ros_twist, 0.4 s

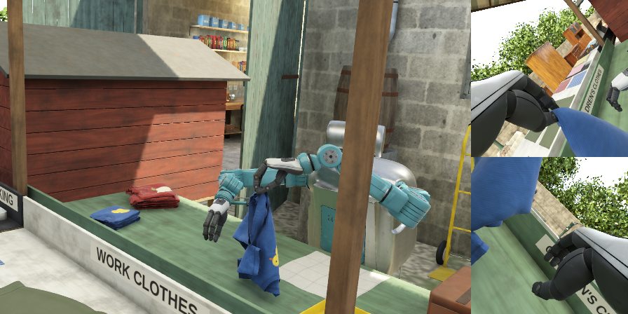R 683 -160 131, 38 18 -91, 82 38 42, 42, tips 15 18 124, 21 75 125, 4 75 125. L 681 32 341, 35 -35 -87, -61 62 -50, 0, tips 13 -42 123, 21 -54 126, 4 -52 124. Base. Camera 1691 941 718, -69 -70 -20, -72 69 6

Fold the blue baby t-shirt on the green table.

right_twist: {linear: {x: 0.000, y: 0.000, z: 0.000}, angular: {x: 0.00, y: 0.00, z: 0.00}}
right_gripper: {position: 0.042}
right_thumb: {thumb_x: 0.000, thumb_y: 0.000, thumb_z: 0.000}
right_index: {index_x: 0.000, index_y: 0.000, index_z: 0.000}
right_middle: {middle_x: 0.000, middle_y: 0.000, middle_z: 0.000}
left_twist: {linear: {x: 0.000, y: 0.000, z: 0.000}, angular: {x: 0.00, y: 0.00, z: 0.00}}
left_gripper: {position: 0.000}
left_thumb: {thumb_x: 0.000, thumb_y: 0.000, thumb_z: 0.000}
left_index: {index_x: 0.000, index_y: 0.000, index_z: 0.000}
left_middle: {middle_x: 0.000, middle_y: 0.000, middle_z: 0.000}
cmd_vel: {linear: {x: 0.000, y: 0.000}, angular: {z: 0.000}}
